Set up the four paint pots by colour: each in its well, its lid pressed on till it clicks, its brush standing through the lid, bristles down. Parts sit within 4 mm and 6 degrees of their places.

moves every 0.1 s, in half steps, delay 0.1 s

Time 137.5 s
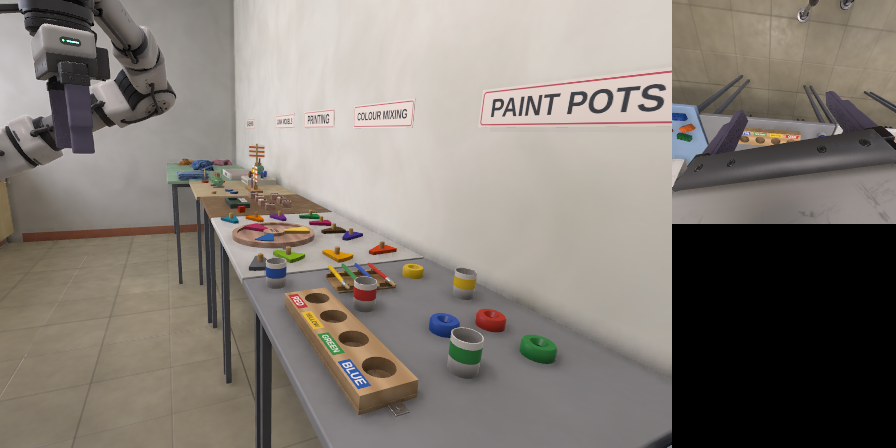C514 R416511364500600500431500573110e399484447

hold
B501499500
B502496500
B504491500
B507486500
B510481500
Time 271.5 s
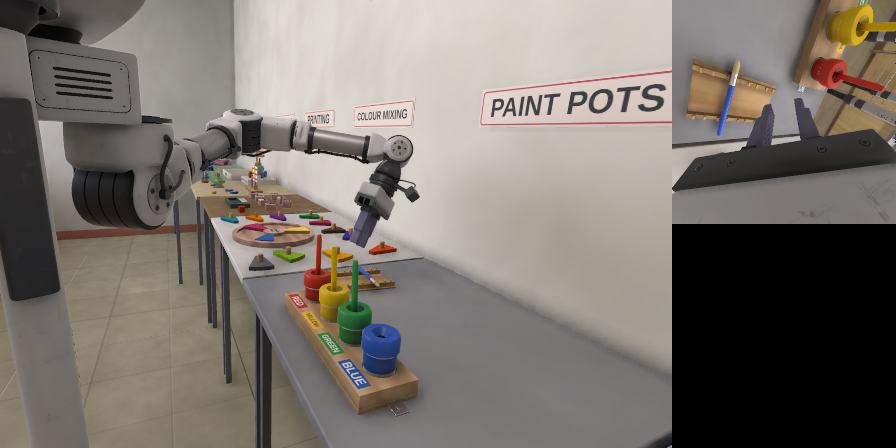C514 R512563449466590472449457425029e443503465

R505520554499530471500
R505520554499528471500
R506522552497528469500
R508522552497528469500
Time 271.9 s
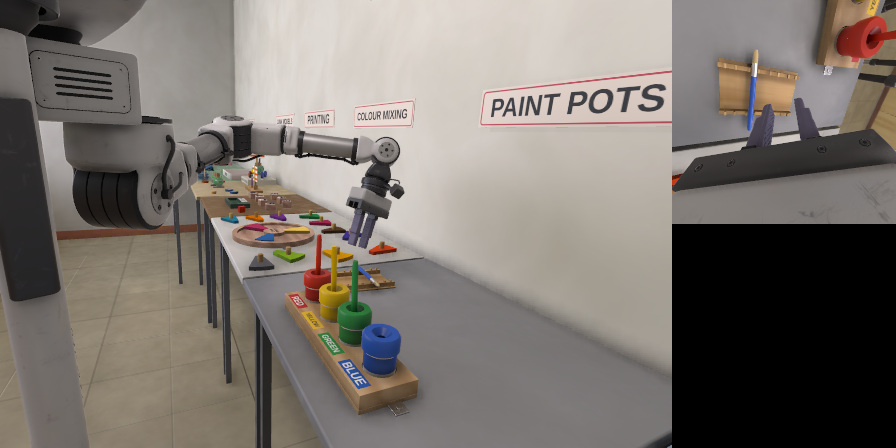C514 R513567460479595476428469438029e436507467

R506522552497528469500
R506522552499528469500
R506524550499528469500
R506524548499526471500
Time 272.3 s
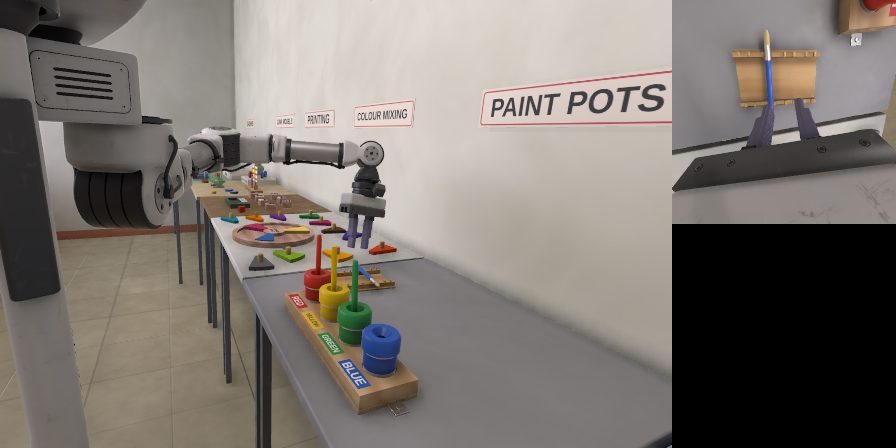C514 R514572470495597477412485455029e428514469

R505526541498524473500
R505526533498522475500
R502528523499514484500
R502524514
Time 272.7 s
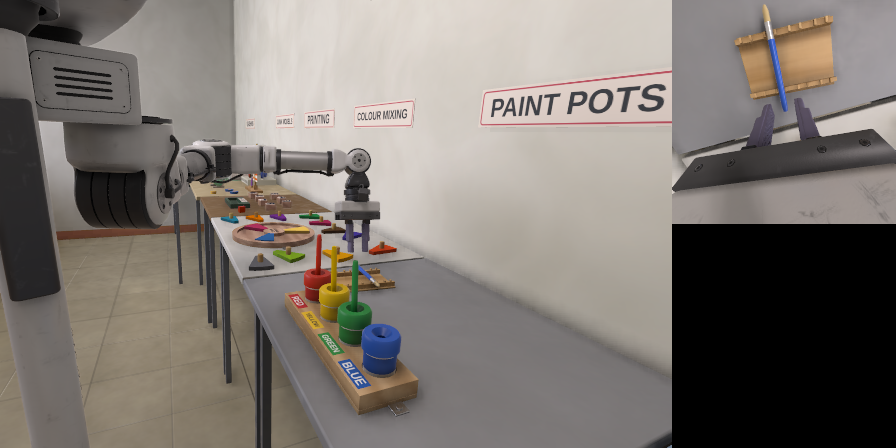C514 R515577477508597475405500468029e423521470

R501516506
R500506502500500500500
hold
hold
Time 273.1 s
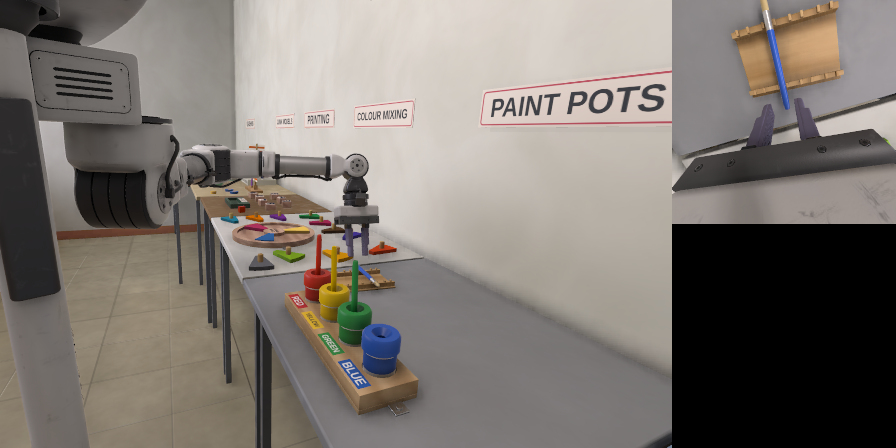C514 R515579478508597475405500469029e423522470

hold
R500508498
R501518496
R499532492
R499536492
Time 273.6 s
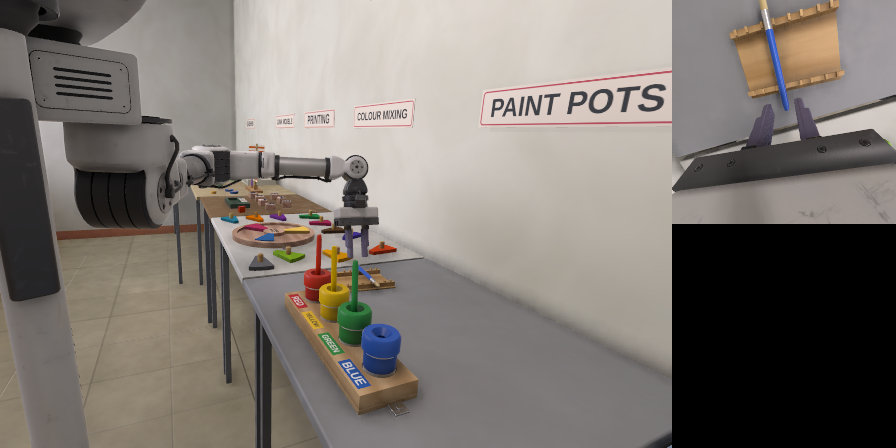C514 R515582477508597475405500469029e423524470

R501532492
R503524494
hold
hold
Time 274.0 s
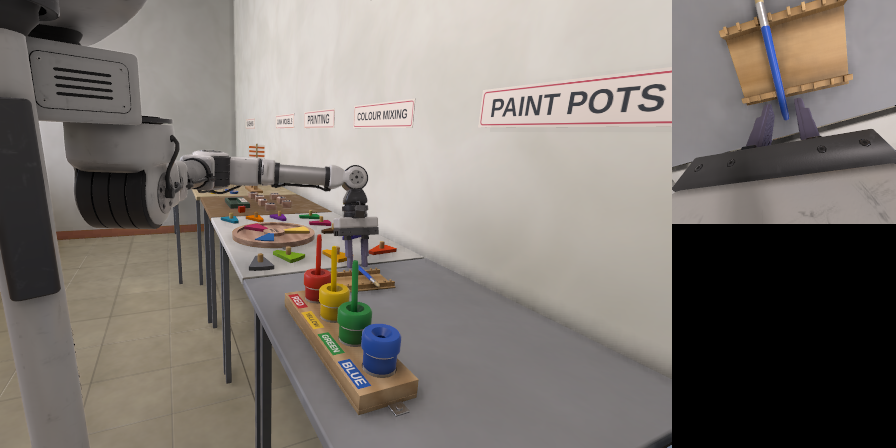C514 R516588476508597475405500469029e423526470

R500500500
R500500500500500500479
hold
hold
hold
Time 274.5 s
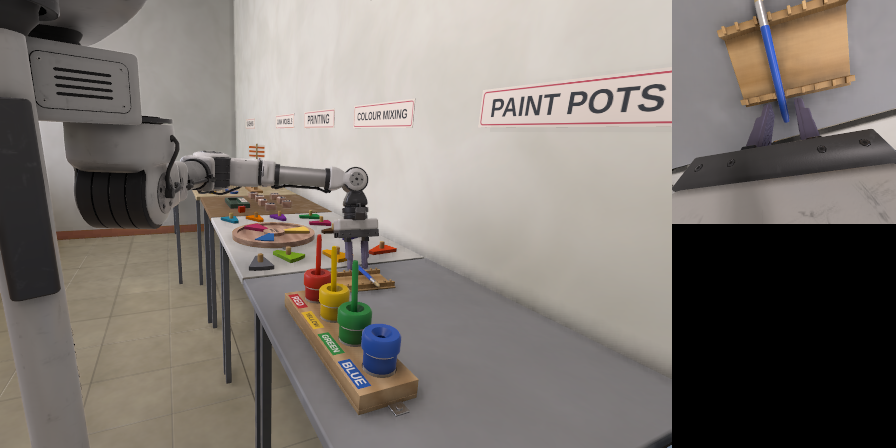C514 R516588476508597475405500469017e423526470

hold
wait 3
R500486500500500500497
R498470500
R498454500501494508500
